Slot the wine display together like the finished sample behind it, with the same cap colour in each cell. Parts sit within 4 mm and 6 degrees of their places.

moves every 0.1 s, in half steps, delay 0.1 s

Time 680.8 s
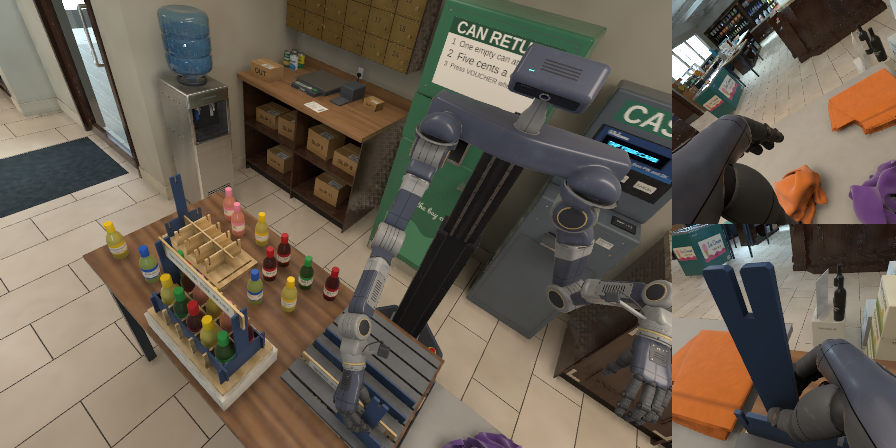C543 R554726311554571455436500423004t515536625i525554627m506556626r490541566l478539560e569677427 L684668316489597479545524586096t515512623i521394624m504394625r487393622l472396602e712685395

R502492502t502518494i498495497m500493497r500500497
R500480504i498494497l501500497
R500458504i499492497r500500497
R500442504m499492496r500500497l500500498
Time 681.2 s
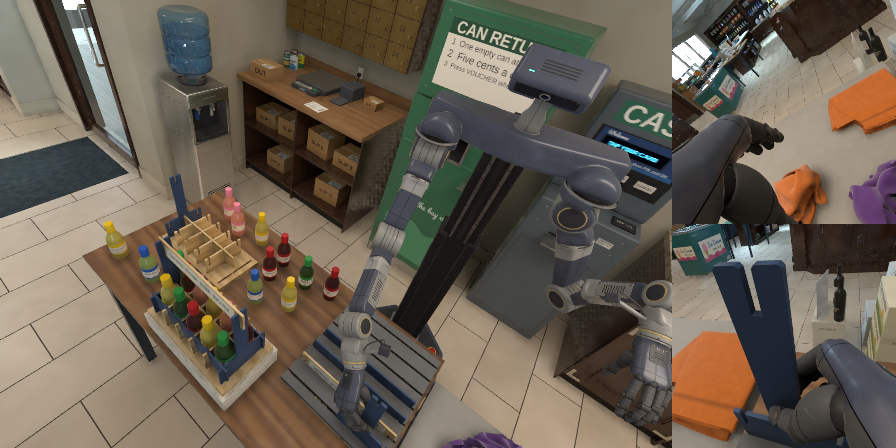C543 R554724311554571455436500423001t515539624i524555626m506555626r490541563l479540558e569678428 L684668316489597479545524586096t515512623i521394624m504394625r487393622l472396602e712685395

R500444504l500500498
R500456504t501515495i498492497r500500497l500500498
R500474502
R500490502r500501497l500501498
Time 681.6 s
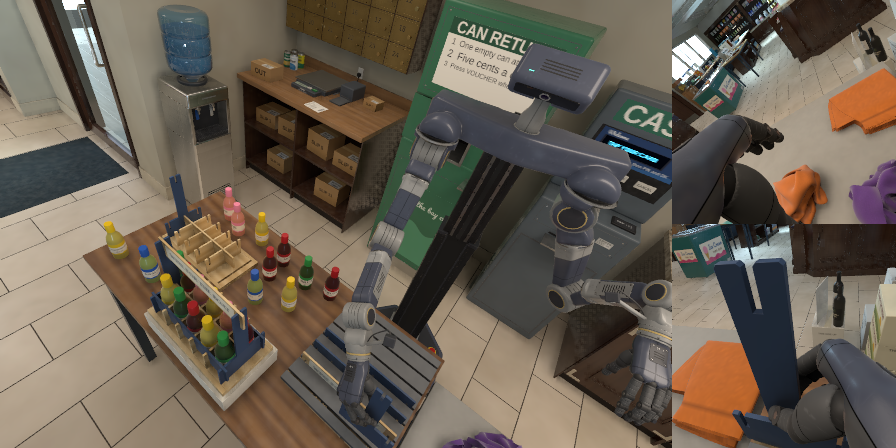C543 R554713311554571455436500423001t515539624i524555626m506555625r490541560l479540555e569678429 L684668316489597479545524586096t515512623i521394624m504394625r487393622l472396602e712685395

R500496502498500500500
hold
Rr500501498l500501498
R500498504
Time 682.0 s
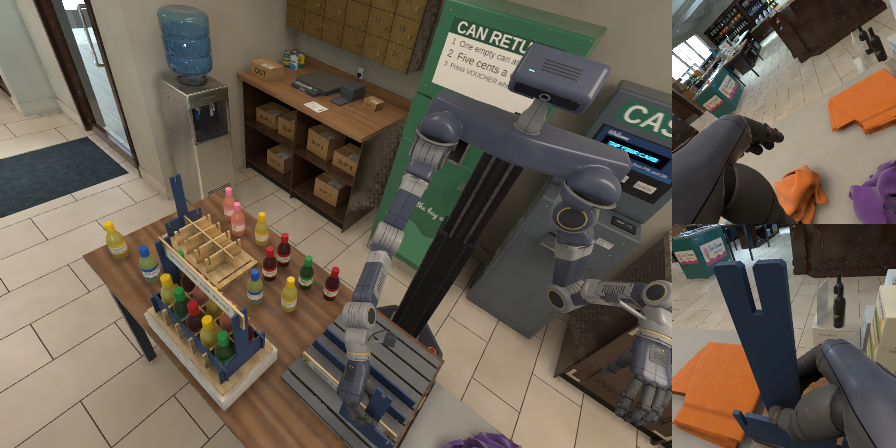C543 R554712311554571455436500423001t515539625i524555626m506555625r490541558l478541553e569678429 L684668316489597479545524586096t515512623i521394624m504394625r487393622l472396602e712685395

Re481496504
Re467492507
Re465488506
Re467488505
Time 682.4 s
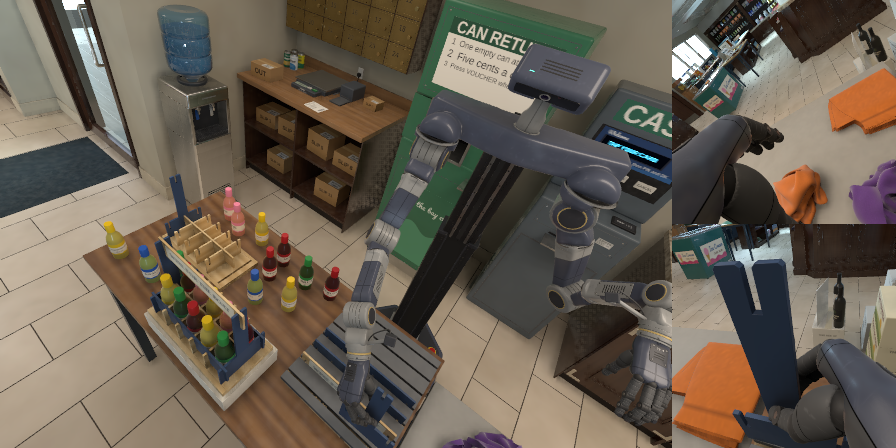C543 R554712311554571455436500423001t515539625i524555626m506555625r490542556l478541551e565678430 L684668316489597479545524586096t515512623i521394624m504394625r487393622l472396602e712685395

Re467486505
Re468484503
Re468484503
Re468482501
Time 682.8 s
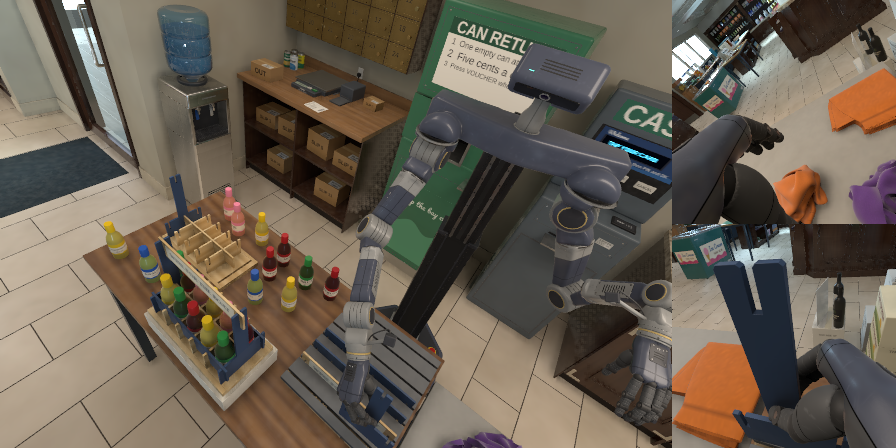C543 R554712311554571455436500423001t515539625i524555626m506555625r490542556l478541551e558675432 L684668316489597479545524586096t515512623i521394624m504394625r487393622l472396602e712685395

Re470478501
Re470476499
Re472478497
hold
